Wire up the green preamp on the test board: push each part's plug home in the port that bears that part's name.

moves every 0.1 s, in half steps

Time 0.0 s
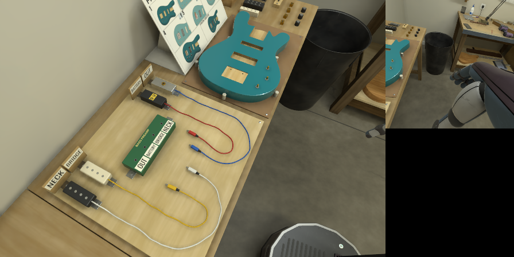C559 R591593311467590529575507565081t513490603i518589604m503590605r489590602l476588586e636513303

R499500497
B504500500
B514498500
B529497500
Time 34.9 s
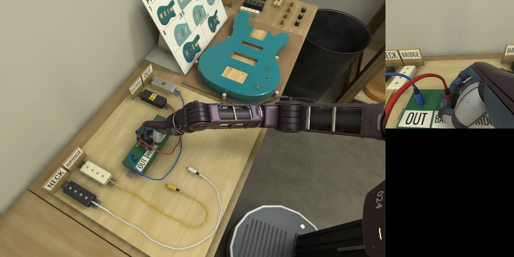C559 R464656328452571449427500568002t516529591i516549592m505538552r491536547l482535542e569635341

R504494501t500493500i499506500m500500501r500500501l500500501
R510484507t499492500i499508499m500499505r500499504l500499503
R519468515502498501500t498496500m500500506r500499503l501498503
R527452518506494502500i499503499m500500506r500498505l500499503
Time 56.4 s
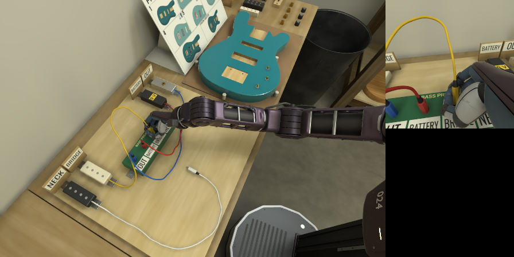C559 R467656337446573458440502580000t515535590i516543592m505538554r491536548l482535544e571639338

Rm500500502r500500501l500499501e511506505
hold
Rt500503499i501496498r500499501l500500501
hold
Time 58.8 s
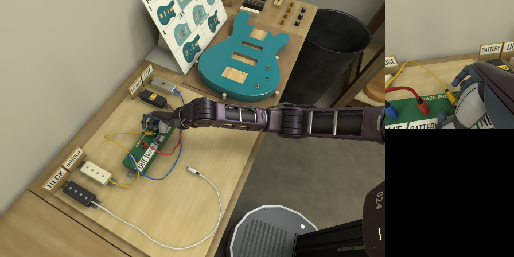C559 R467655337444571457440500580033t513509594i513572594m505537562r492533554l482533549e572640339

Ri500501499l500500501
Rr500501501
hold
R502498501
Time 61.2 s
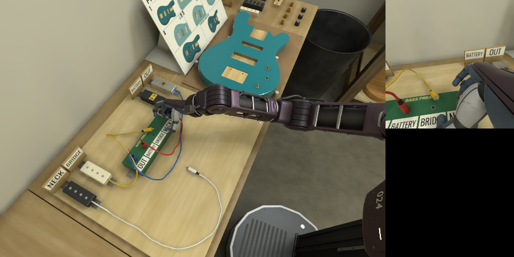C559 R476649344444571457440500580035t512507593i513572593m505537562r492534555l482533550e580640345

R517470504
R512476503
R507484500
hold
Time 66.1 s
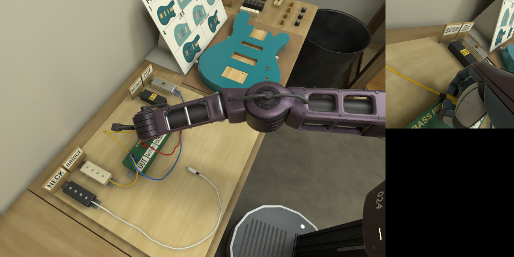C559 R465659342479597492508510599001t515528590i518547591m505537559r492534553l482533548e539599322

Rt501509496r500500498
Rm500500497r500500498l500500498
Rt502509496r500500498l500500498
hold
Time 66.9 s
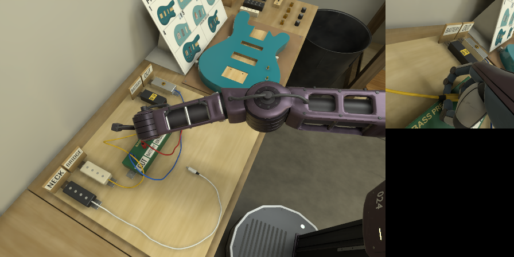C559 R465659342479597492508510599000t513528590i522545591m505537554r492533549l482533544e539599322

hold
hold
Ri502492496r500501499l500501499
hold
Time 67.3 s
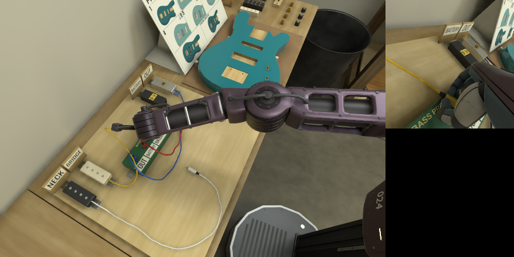C559 R465659342479597492508510599002t517528590i517546592m505538553r492535548l482535543e539599322

hold
Ri499490493r499501499
hold
hold
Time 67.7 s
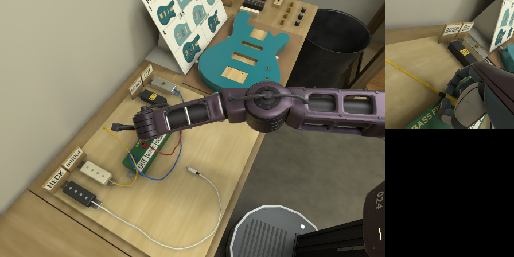C559 R465659342479597492508510599002t517528590i518546592m505538553r491536547l482535543e539599322

hold
hold
R502492497
R502484497t501509496i500492495
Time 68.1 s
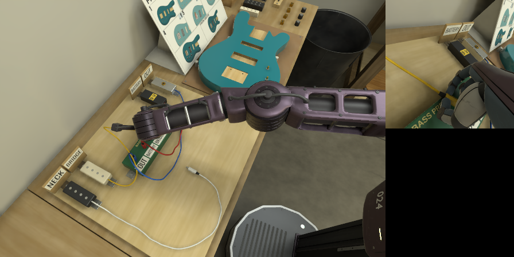C559 R465659342479597492508510599002t517528590i517546592m505538553r491536547l482535543e539599322

R504466498500498500500t501508496
R504450498500494500500
R507434497501482498500e511438551
R511426495501470498500t501508497e516420562
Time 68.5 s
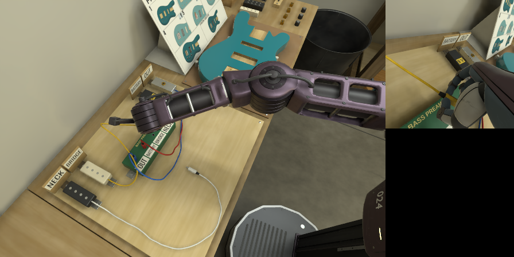C559 R465648342480598491500509600002t517528590i517546592m505538553r491536547l482535543e540592329

R513424495502456497500i500493496e527412564
R517430490502446497500t501507497e535422562
R520434482502440497500e539430557
R526444472502438497500t500507497
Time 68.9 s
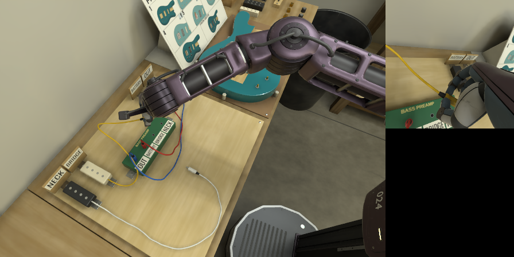C559 R469636339485598487465507593002t517528590i517546592m505538553r491536547l482535543e546576342

R530446462502438497500
R533454455503438499500
R533464447503438499500
R535474444503438499500
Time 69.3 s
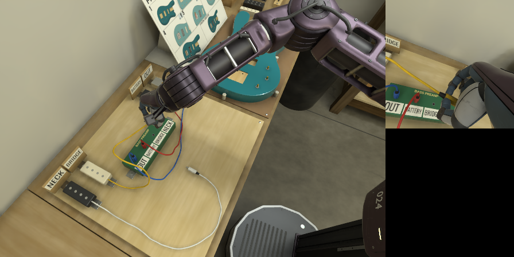C559 R475627331492598485430506571002t517528590i517547592m505538553r491536547l482535543e554569351

R534488439504438498500
R536498435503436499500
R536506433503436499500
R536506433503436499500
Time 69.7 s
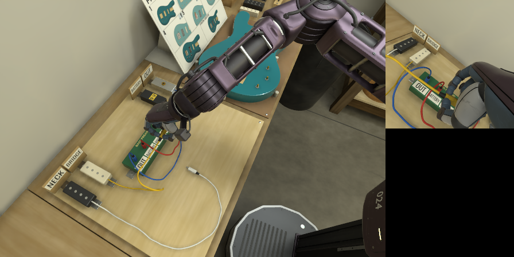C559 R482627319499599485407505536002t517528590i517546592m505538553r491536547l482535543e558568356

R535510434503438502500
R534514436503440502500e508506510
R534526443502440501500e504512508
R532536449502438501500e501518506
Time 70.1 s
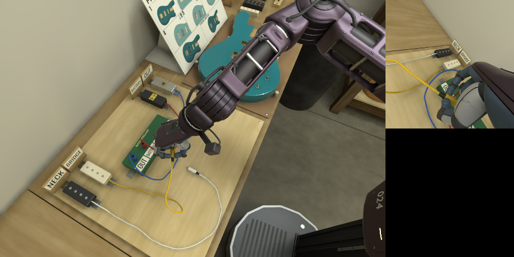C559 R489631307504599488400503495002t517528590i517546592m505538553r491536547l482535543e560570357

R530546455502438501500
R529552457502438504500
R524556461502436504500
R520560467502438504500
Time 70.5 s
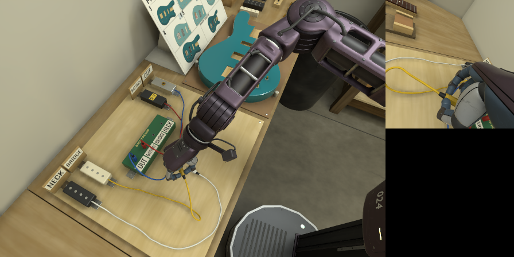C559 R494641300506599492411502454002t517528590i517546592m505538553r491536547l482535543e559576358

R508564477501442503500
R498570484501448503500
R490572493501462503500
R489574498501476503500
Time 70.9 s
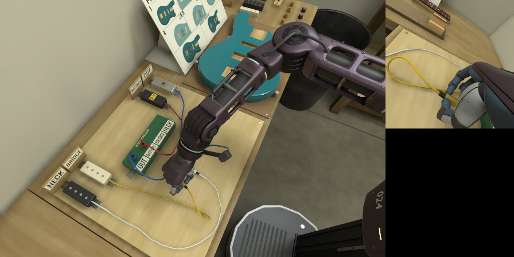C559 R493655297507600494429500429002t517528590i517547592m505538553r491536547l482535543e556588356

R491562499e491546484
R494548498e492528487
R497534498
R497526501
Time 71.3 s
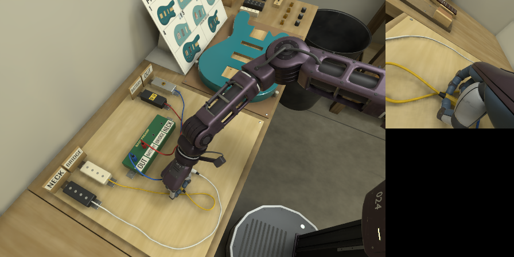C559 R492664298507600494431500428002t517528590i517547592m505538553r491536547l482535543e555596353

R498516499
R499510497
R499504497
hold
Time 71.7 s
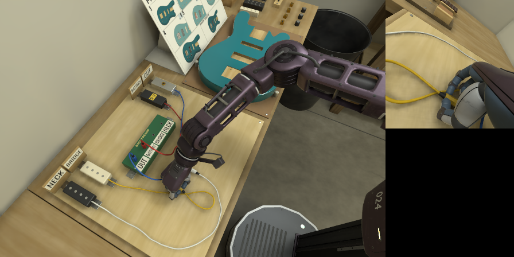C559 R492666298506600494431500428002t517528590i517546592m505538553r491536547l482535543e555598352

Rt499508497i500492496
hold
hold
hold
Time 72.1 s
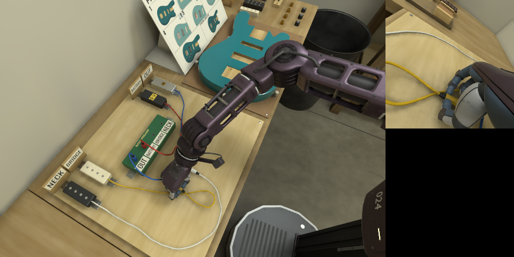C559 R492666298506600494431500428002t515528590i518546592m505538553r491536547l482535543e555598352

hold
R502496494
R499490490502496501500
R496486481502488504500
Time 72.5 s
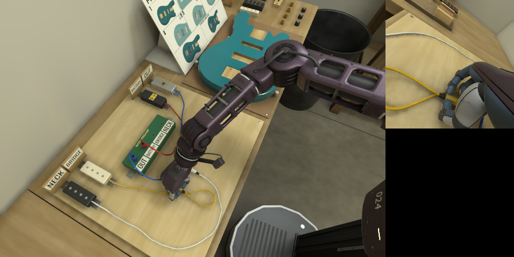C559 R492665297506600494432500427002t515528590i518546592m505538553r491536547l482535543e554597352

R492486473502480504500
R490492462504472505500
R487496455506468506500
R486500452504468508500
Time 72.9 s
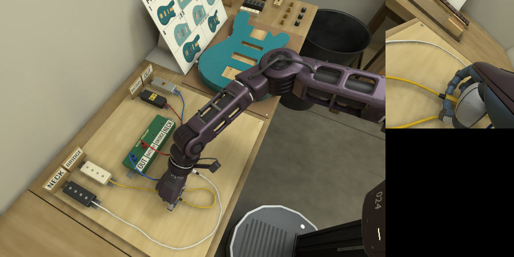C559 R489664290503600498447500415002t515528591i518546592m505538553r491536547l482535543e551599348

R487500455504470508500
R490506464504478505500
R493510471502486504500
R497512483
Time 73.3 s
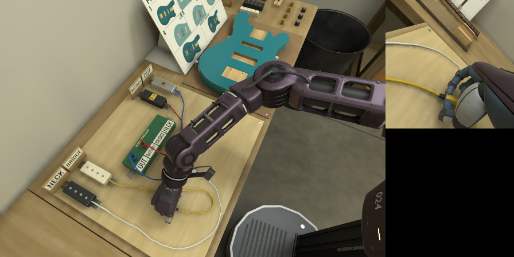C559 R487666284500600500459500409002t515528591i518546592m505538553r491536547l482535543e547602341

R499510490500498500500t501507497i499493496
Rt500502499i499498499
R501502496t500499500i500501500
Rt500497500i501503500
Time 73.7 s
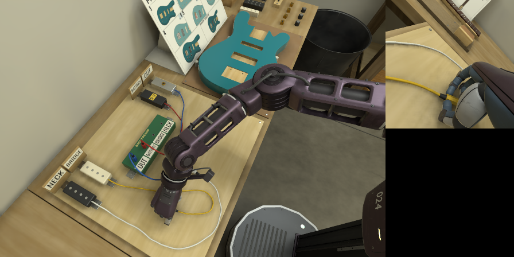C559 R487666283500600500459500409004t514526590i517547592m505538553r491536547l482535543e547603340

Rt500495500i501505500
Rt500492500i499511499m500499504r500500503l500499503
Rt500495500i498509499m500500505r500499503
Rt500499500i498505500m500500505r500498506l501498505
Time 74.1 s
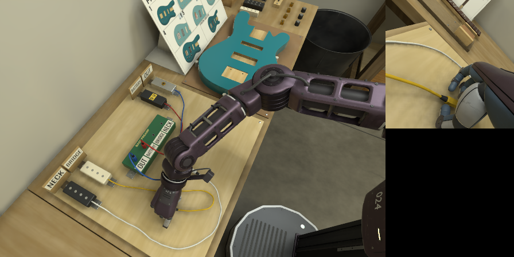C559 R487667283500600500459500409015t514520590i516557591m505537556r491535550l481534545e547603339

Rt500502500i498501500m500500505r500500504l500500503
Rm500500505r500500503
Rm500499504r500500502l500500501
Rr500500502l500500501
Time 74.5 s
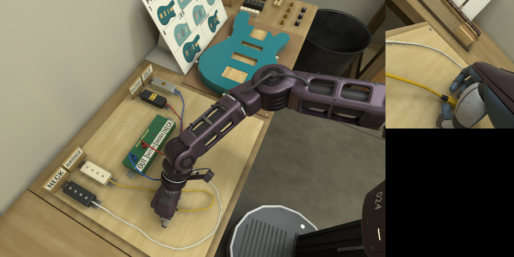C559 R487667283500600500459500409013t514521590i515557592m505537562r491534554l481534548e547603339

R501498498
R501492498r500500501l501500501
R501486498502500501500
R502476497502500504500e500476507
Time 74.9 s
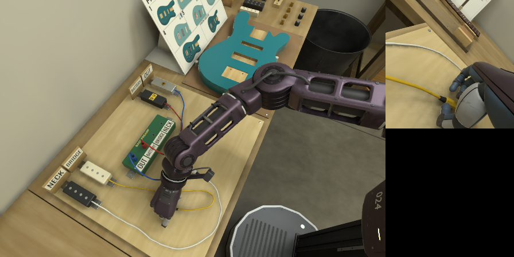C559 R487665283500600500460500409012t514522590i515557592m505536562r491534555l482533549e547603340

R502470497504500508500r500499501e501466513
R505470496508500517500l500499501
R508476496510500524500
R513480495514500529500
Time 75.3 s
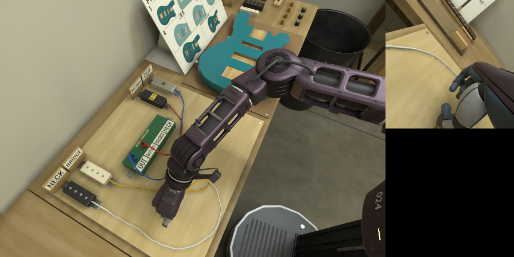C559 R487660283487599506459500409012t514522590i515557592m506536562r491533556l482533550e547596343

R517484492515500532500
R521486490515500532500
R522486488515498532500
R522486488514498533500
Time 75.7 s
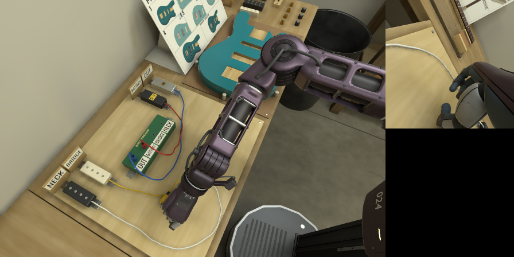C559 R490657282467593515460501408012t514522590i515557592m506536562r491533556l482533550e548589346

R518486491515500534500
R518488491515500534500
R517488490515500534500
R517490490514500533500
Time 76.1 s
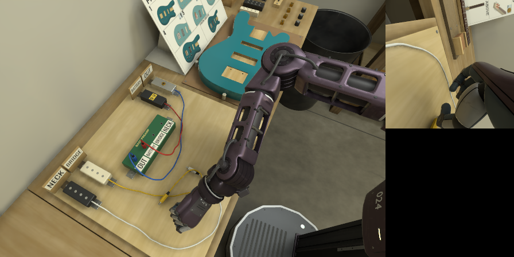C559 R493654281446581523460500408012t514522590i515557592m506536562r491533556l482532550e552597349

R516492491513500531500
R512496493510500524500
R508500496507500514500
R502502497504500508500
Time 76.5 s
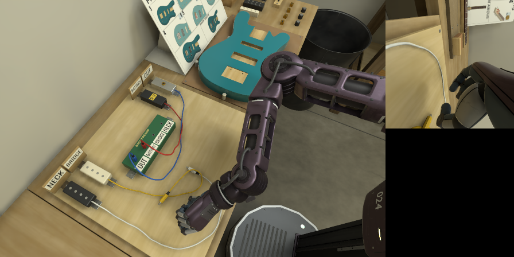C559 R495653280436571528460500408012t514522590i515557592m506536562r491533556l482532550e554603350

hold
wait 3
R501500498
R501502498
Re498494499
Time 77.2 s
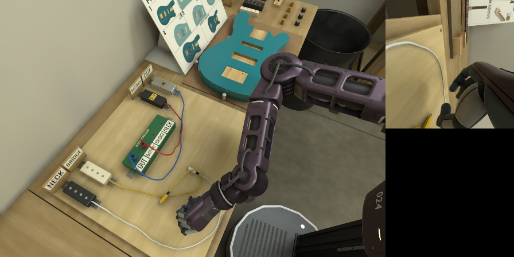C559 R495654280435571528460500408012t514522590i515557592m506536562r491533556l482532550e554604350

hold
hold
hold
R500498500500494500500
R501496506500486500500
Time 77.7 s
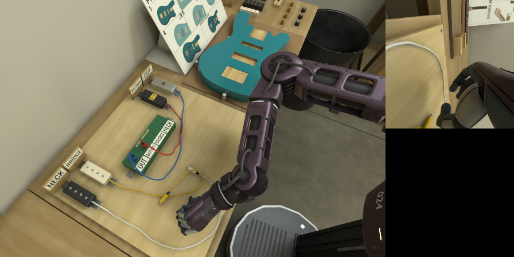C559 R495654280435571528461500408012t514522590i515557592m506536562r491533556l482532550e554603350

R501494513500474500500
R499494519500464500500
R496494524500454500500
R496496524500450500500
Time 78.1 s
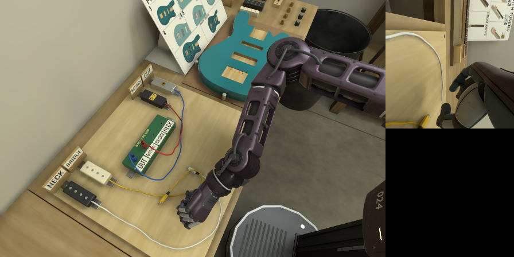C559 R494653283430570512483500402012t514522590i515557592m506536562r491533556l482532550e557596355

R494498523500448500500
R492500523500448500500
R488504521498448499500
R487508520498448499500
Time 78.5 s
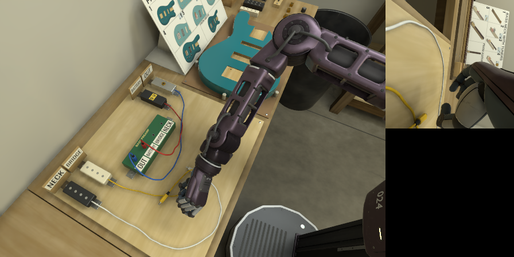C559 R492653288430570488517500402012t514522590i515557592m506536562r491533556l482532550e555582354

R487508520500448500500
R487508520501448498500e477502470
R488508518501452498500e481522475
R490510518501456498500
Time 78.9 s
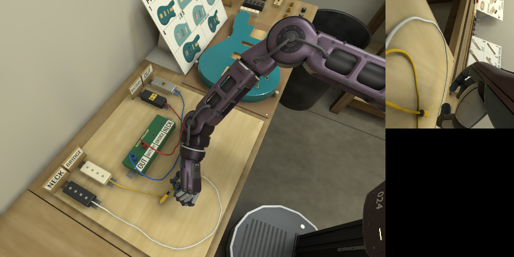C559 R490655291438570465550500413012t514522590i515557592m506536562r491533556l482532550e550580348

R492508512500466500500e485534483
R494504506500476500500
hold
R501500498
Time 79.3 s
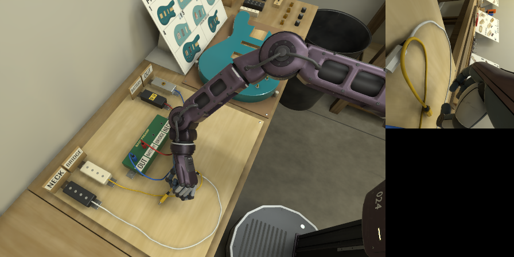C559 R488656293446570454564500423012t514522590i515557592m506536562r491533556l482532550e547585344

hold
hold
hold
R489508495
R476518489500498500500e491542482
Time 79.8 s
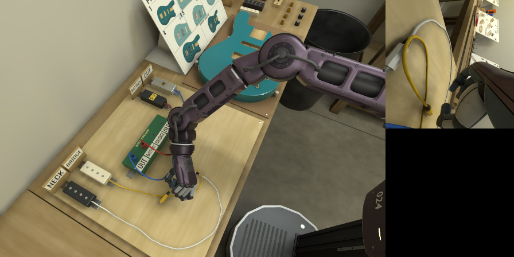C559 R487657293446570454564500423012t514522590i515557592m506536562r491533556l482532550e547586344

R466528487e487558469
R463534487e484564460
R472532488502500501500e487550462
R485528490e493538474
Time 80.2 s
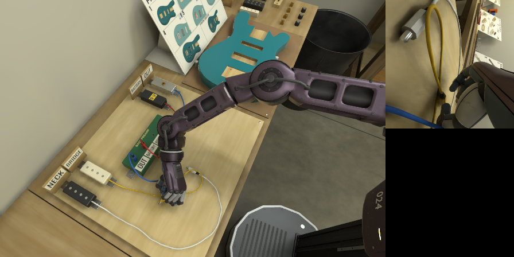C559 R481663291446571454565500424012t514522590i515557592m506536562r491533556l482532550e544597337

R493518496e496528485
R499512497e500518493
R499506497e502508497
Re503502499
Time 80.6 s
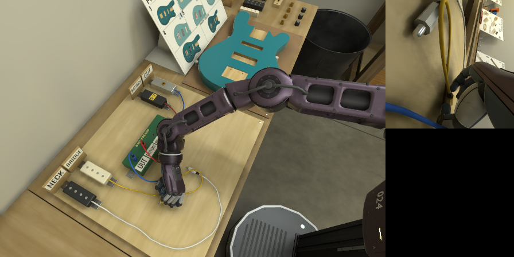C559 R480666291446571454565500424012t514522590i515557592m506536562r491533556l482532550e544601335

hold
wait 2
R503500502
R505500503t501505500i500495500
hold
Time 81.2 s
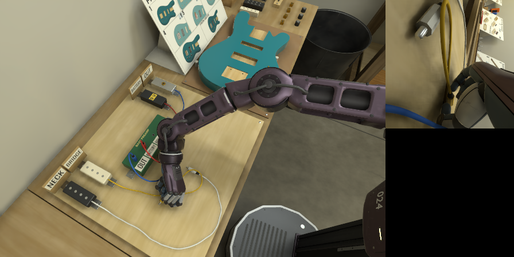C559 R481666291446571454565500424011t514522590i515556592m506536562r491533556l482532550e544601336

R503498499i500495500
Ri500495500
Ri501495500
Rt500501500i501495500
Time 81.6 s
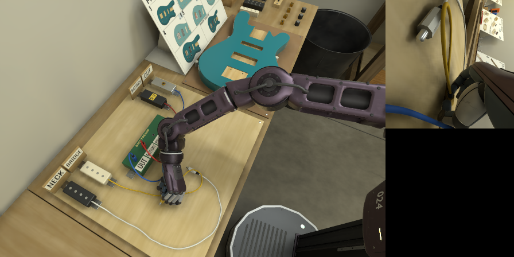C559 R481666291446571454565500424004t515527590i515550592m506536562r491533556l482532550e545601336

Rt500502500
Rt500501499i500497498r500500499
Rt500506497i501493496m500500498r500500498l501501498
Rt501510495i502489494m500500497r500500497
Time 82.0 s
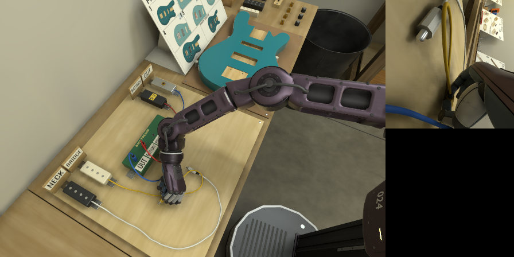C559 R481666291446571454565500424003t515527590i515548592m506536562r491533555l482533550e545601336

Rt501507497i502492496
Rt501504499i501496498m500500497r500500497l500500498
Ri500496498m500500497l500500498
Rr500500498
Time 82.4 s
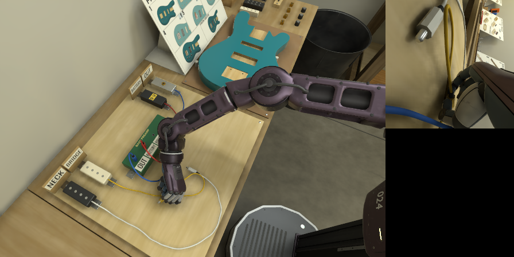C559 R481666291446571454565500424001t515528590i516547592m506536558r491533552l482533547e545601336

Rt500504499i500495498m500500497r500500498l500500498
hold
hold
Ri501496498
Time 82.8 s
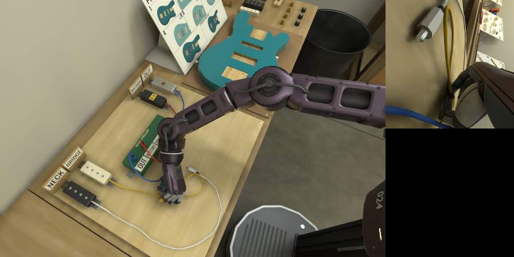C559 R481666291446571454565500424001t514528590i515547592m506536555r492533550l482533545e545601336

Rt500502499i500499498m500500503r500500501l501500501
Rt501500500i500503499m500500505r500501503l501500503
Rt500499501i499504500m500500505r500500503
Ri499504500m500500504l500500502
